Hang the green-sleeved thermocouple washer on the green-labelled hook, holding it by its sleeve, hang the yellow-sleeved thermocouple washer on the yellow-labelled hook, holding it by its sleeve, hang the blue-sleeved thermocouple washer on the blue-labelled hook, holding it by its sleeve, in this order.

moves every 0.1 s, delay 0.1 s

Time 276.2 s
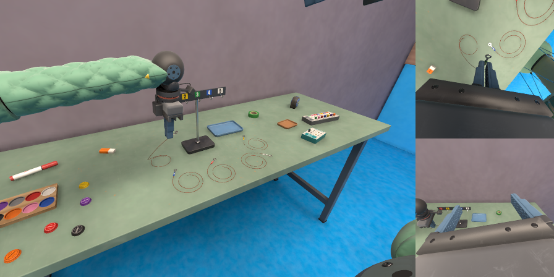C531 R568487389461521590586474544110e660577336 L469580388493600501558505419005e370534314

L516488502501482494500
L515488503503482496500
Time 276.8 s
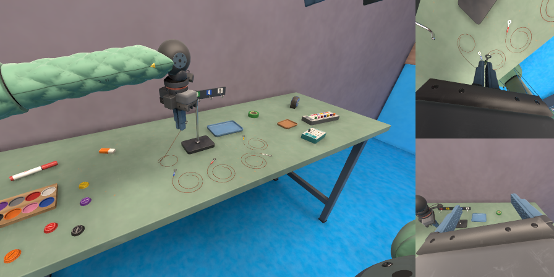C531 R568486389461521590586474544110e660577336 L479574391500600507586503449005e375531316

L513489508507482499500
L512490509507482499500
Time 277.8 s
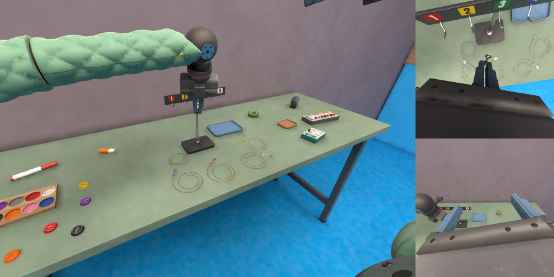C531 R567487389461521590586474544110e660576336 L492565403491595528599505516005e390519321

L511490510507482499500
L509492511507482499500
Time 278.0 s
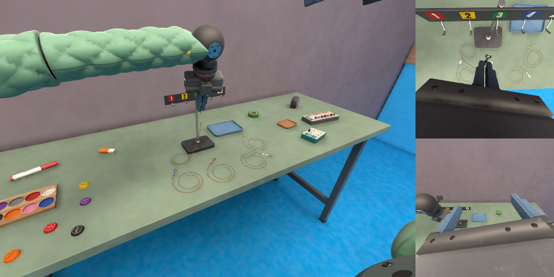C531 R567487389461521590586474544110e660576336 L495563406487594532595502532005e395517322

L504497514505487500500
L500502516503492500500
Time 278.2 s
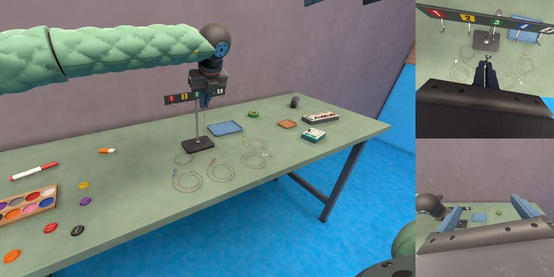C531 R567487389461521590586474544110e660576336 L496562408484593534591501541005e398516323

L496505514
L495506509
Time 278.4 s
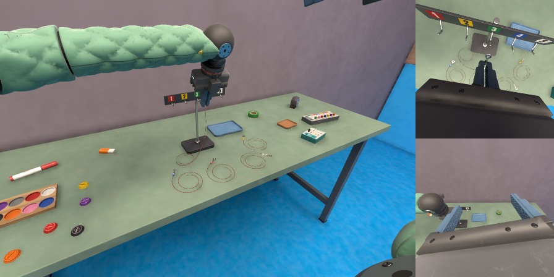C531 R567487389461521590586474544110e660576336 L496564413482592535589500545005e399517324

L496503503
hold
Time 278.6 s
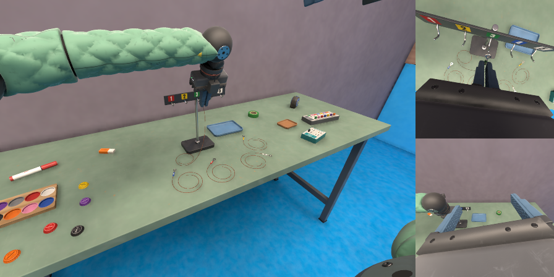C531 R567487389461521590586474544110e660576336 L495565414482592535589500545005e399518324

L500497498500499500500
hold
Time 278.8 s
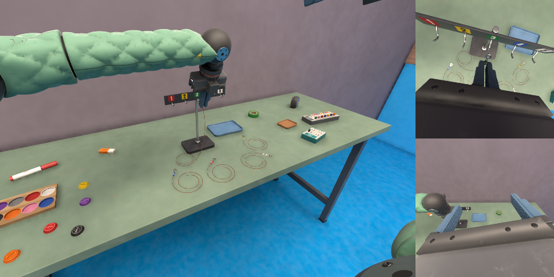C531 R567486389461521590586474544110e660576336 L495565414482592535589500545005e399517324

hold
L499500500
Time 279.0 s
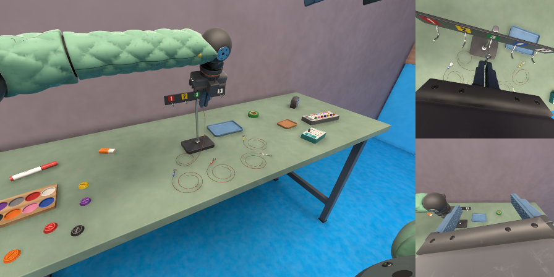C531 R567486389461521590586474544110e660576336 L495565414482592534589500546005e399517324

L498501502
L497503503
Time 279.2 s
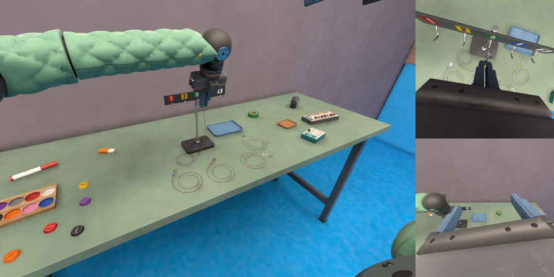C531 R567487389461521590586474544110e660576336 L495565414482592534589500546005e400518324

L497504503
L497505503
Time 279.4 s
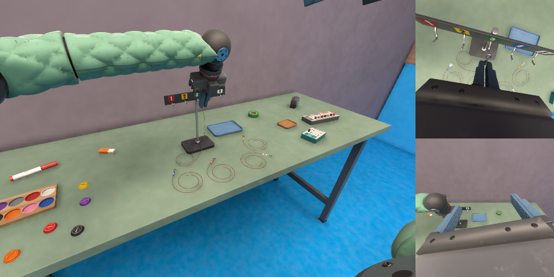C531 R567486389461521590586474544110e660576336 L494566415482592534589500546005e400519325

L498504503
L498503502
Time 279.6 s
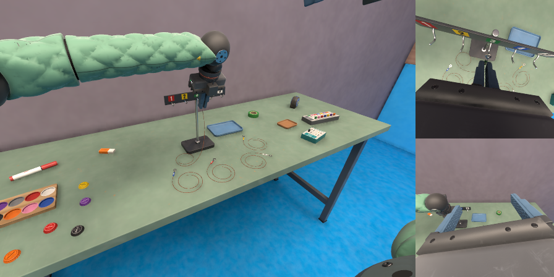C531 R567487389461521590586474544110e660576336 L494568417482592534589500546005e400519325

L498502500
L499501499
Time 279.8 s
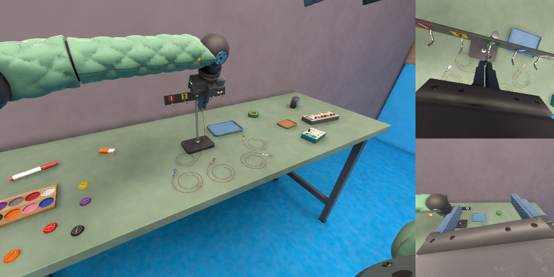C531 R567487389461521590586474544110e660576336 L494568417482592534589500546005e399520325

hold
hold
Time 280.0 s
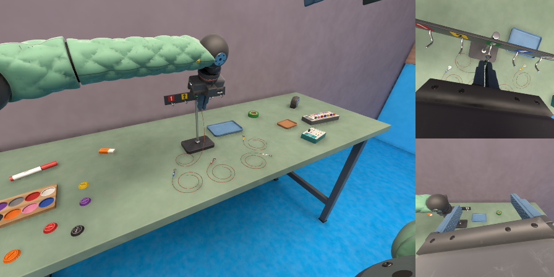C531 R567486389461521590586474544110e660576336 L494569417482592534589500546005e400520325

hold
L499498499500500500513
hold
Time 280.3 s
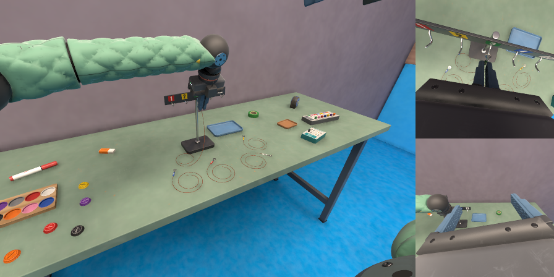C531 R567486389461521590586474544110e660576336 L494569417482592534589500546005e400520325

hold
hold
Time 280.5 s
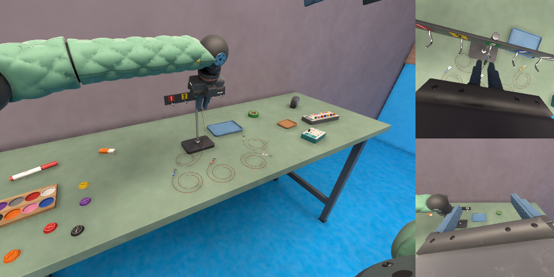C531 R567487389461521590586474544110e660576336 L493569417482592534589500546018e400520325

L501495497
L502489494
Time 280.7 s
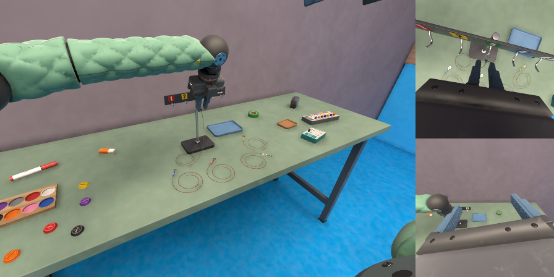C531 R567487389461521590586474544110e660576336 L493569417482592534589500546018e400520325

L508487494501502500512
L517490496501504500500
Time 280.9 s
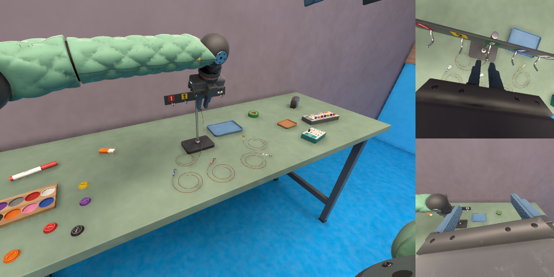C531 R567487389461521590586474544110e660576336 L494566416482592534589500545028e400518325

L527503501502507501500
L535519508502509501500
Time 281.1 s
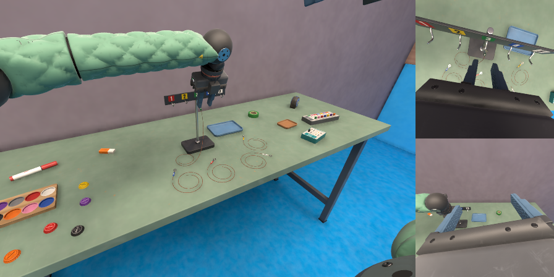C531 R567486389461521590586474544110e660576336 L499565416483592536591500542030e404518326

L539531513502511501500
L539536515503511500500
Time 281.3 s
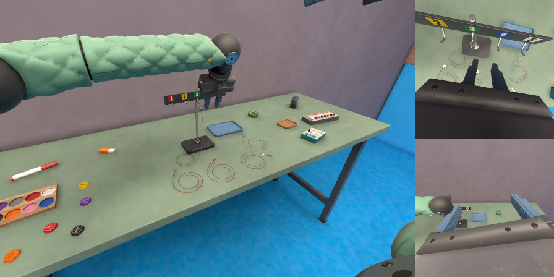C531 R567487389461521590586474544110e660576336 L509573419486591539594501533030e410522329

L537535516504512500500
L535533517506514500500
